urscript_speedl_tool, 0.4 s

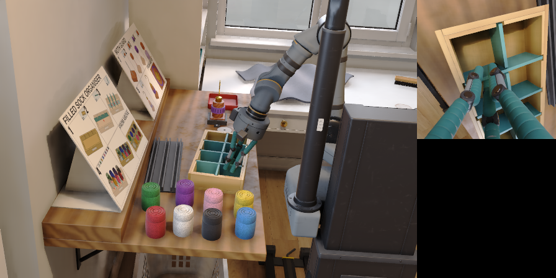R 114 788 1391, -31 95 5, -89 -28 -37, 11. Base. Camera 839, 2 45 89, 100 -6 0

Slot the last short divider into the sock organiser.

speedl(in_tool([-0.001, -0.001, -0.003, 0.00, 0.00, -0.02]), a=5)
rq_move(204)
set_base([0.000, 0.000, 0.000])
